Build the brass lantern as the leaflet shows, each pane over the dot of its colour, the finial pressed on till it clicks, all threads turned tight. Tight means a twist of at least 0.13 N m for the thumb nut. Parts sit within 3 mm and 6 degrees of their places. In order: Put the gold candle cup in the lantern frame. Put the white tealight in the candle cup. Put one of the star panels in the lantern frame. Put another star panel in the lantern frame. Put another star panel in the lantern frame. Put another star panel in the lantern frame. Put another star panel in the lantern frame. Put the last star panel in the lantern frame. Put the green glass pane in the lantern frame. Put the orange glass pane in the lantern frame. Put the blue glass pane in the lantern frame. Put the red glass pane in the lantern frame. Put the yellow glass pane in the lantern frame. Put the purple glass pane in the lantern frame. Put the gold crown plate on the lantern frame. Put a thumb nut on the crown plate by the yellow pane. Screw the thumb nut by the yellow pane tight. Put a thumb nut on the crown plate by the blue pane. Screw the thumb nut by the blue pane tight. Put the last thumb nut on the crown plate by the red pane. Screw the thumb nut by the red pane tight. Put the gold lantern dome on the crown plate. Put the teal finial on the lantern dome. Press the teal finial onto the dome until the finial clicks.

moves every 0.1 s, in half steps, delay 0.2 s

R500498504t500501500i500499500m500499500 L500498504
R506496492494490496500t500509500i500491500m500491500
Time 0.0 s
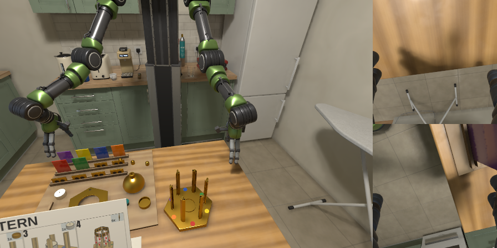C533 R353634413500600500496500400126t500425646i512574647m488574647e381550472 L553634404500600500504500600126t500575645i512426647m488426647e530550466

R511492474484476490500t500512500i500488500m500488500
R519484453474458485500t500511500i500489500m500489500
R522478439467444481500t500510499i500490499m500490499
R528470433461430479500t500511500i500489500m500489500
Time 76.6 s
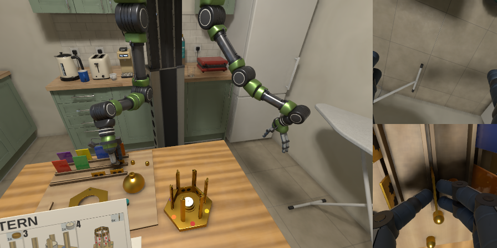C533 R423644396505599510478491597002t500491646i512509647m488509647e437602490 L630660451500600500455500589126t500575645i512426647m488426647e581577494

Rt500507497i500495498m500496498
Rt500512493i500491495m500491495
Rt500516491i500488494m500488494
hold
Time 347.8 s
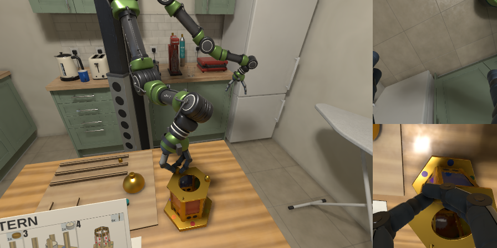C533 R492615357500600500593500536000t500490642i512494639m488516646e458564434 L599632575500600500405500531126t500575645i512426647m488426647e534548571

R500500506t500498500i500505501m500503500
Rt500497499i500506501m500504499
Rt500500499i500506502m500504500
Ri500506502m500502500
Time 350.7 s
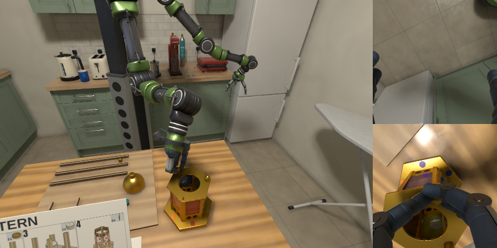C533 R493615357500600500543500590000t500488642i512495640m488514646e451569443 L599632576500600500405500531126t500575645i512426647m488426647e534548571

R498502502500594500500
R498500502500596502500
R498500504500592502500
R498500504500570502500t500519491i500497500m500477489
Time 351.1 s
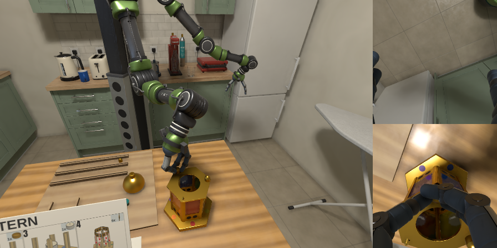C533 R493615356501600500580500560000t500489642i512492638m488513646e456566437 L599632575500600500405500531126t500575645i512426647m488426647e534548571

R498500508t500514494i500498500m500485493
Rt500503499i500499500m500503502
R502498512t500496501i500501499m500516507
R502498514t500495501i500502499m500516506
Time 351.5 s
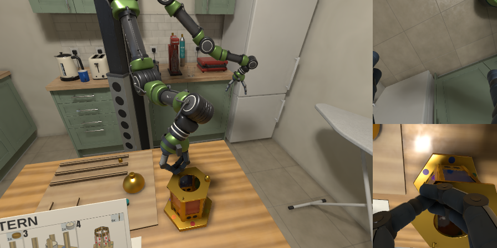C533 R492615356500600499594500534000t500492641i512492639m488498640e459564433 L599632575500600500405500532126t500575645i512426647m488426647e534548571

R500500514t500494501i500504500m500516505
Rt500493501i500506501m500517505
Rt500492503i500520506m500522506
Rt500491504i500524508m500525507
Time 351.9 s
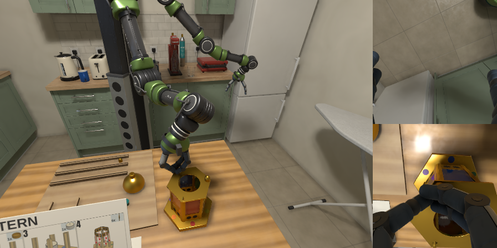C533 R492615356500600499594501533000t500490641i512492637m488501641e459564433 L599632575500600500405500531126t500575645i512426647m488426647e534548571

Rt500491504i500525509m500528507
Rt500495502i500526509m500529507
Rt500497501i500528509m500528506
Ri500529509m500528506
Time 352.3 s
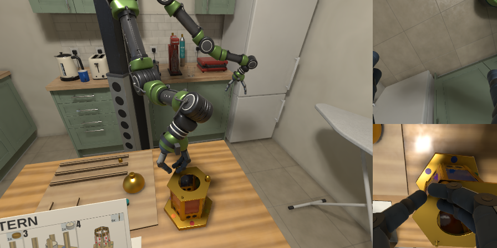C533 R491614356500600499594501533010t500480645i512503640m488511643e458564433 L599632575500600500405500532126t500575645i512426647m488426647e534548571

Ri500531508m500528505
Ri500532508m500527505
R508510506t500497500i500537507m500530504
R502510502i500538506m500530503
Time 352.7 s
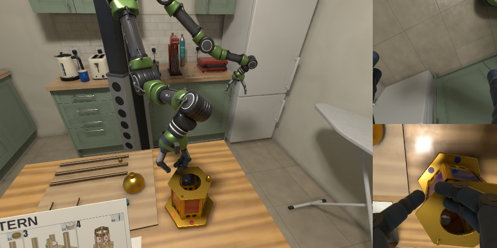C533 R491614357499600499594501533018t500479645i512510642m488518645e458564433 L599632575500600500405500532126t500575645i512426647m488426647e534548571

R500510498i500540506
Ri500539505m500526502
Ri500537504m500522502
Ri500535503m500517502
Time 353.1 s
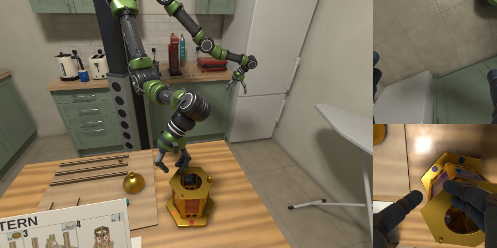C533 R490613356500600500594500533032t500476645i512520645m488530647e458564433 L599632576500600500405500531126t500575645i512426647m488426647e534548571

Ri500534503m500514502
Rm500511501
Rm500507501
Ri500531502m500505501
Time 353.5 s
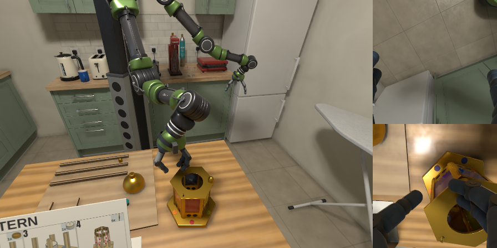C533 R490613356500600500594500534036t500476645i512525647m488534648e458564433 L599632576500600500405500531126t500575645i512426647m488426647e534548571

Rm500503501
Ri500530502m500501501
R508514502i500530503m500499501
R504514502m500497500
R498514502m500495500
Rm500494499
Rm500493499
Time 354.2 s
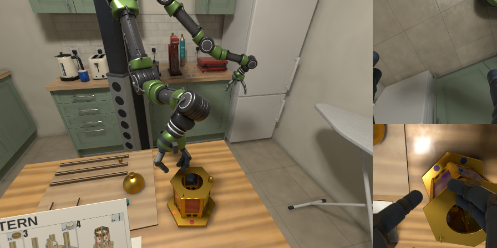C533 R490613356500600500594500534035t500476645i512523647m488533648e458564433 L599632576500600500405500531126t500575645i512426647m488426647e534548571

Ri500528501m500494498
Ri500525501
R504512500i500523500
Ri500520501
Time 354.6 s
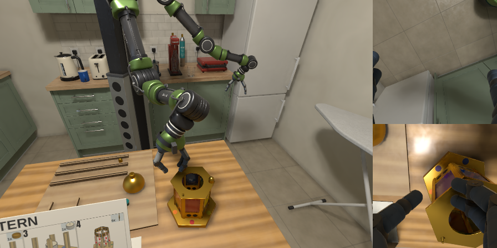C533 R489613357501600500594499534034t500476645i512530649m488525647e457565433 L599632576500600500405500531126t500575645i512426647m488426647e534548571

Ri500517501m500499500
Ri500515501
Ri500512501
Ri500510500
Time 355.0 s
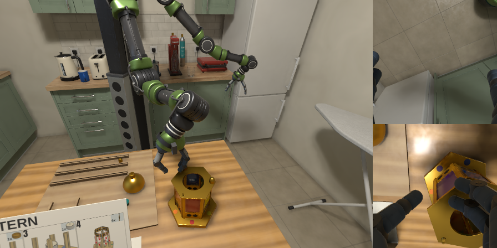C533 R489614357501600500594499534035t500476645i512533649m488523646e457565433 L599632576500600500405500531126t500575645i512426647m488426647e534548571

R502508500i500508500
Ri500506500
Ri500503500
Ri500501500
